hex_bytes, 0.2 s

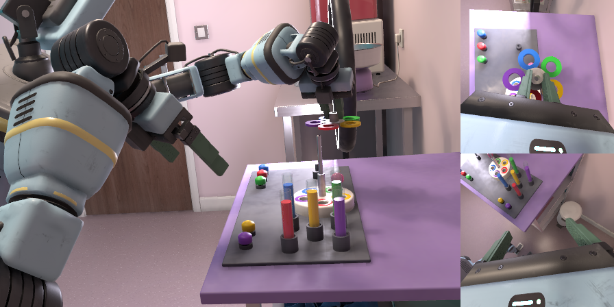R -76 204 740, 48 79 39, 63 0 -77, 110. L 214 264 1232, 22 81 54, 92 1 -39, 21. Camera 482, -3 26 96, 99 11 0

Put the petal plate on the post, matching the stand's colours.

80080080080080080000078885177290D7FE68FDD7
